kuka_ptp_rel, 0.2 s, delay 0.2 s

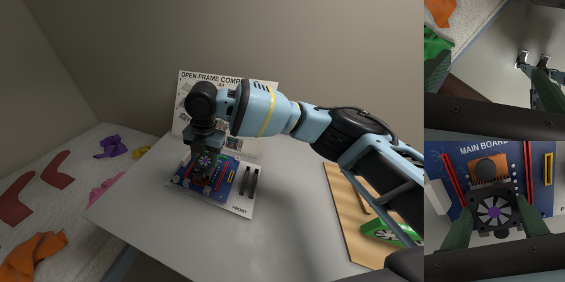R joints 120 18 -81 90 88 -98 104, 523 -45 93, 0 0 -100, -53 -85 0, 57. L joints 126 94 -85 124 -85 97 -150, 358 460 102, -1 0 -100, 0 -100 0, 110. Torso joints 335. Base. Camera 220 -14 444, 74 -13 -66, -17 -99 0

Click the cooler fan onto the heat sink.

R: PTP_REL {A1 -0.34, A2 0.03, A3 -0.16, A4 0.06, A5 -0.33, A6 0.27, A7 0.00}
R: GRIP(48.3)
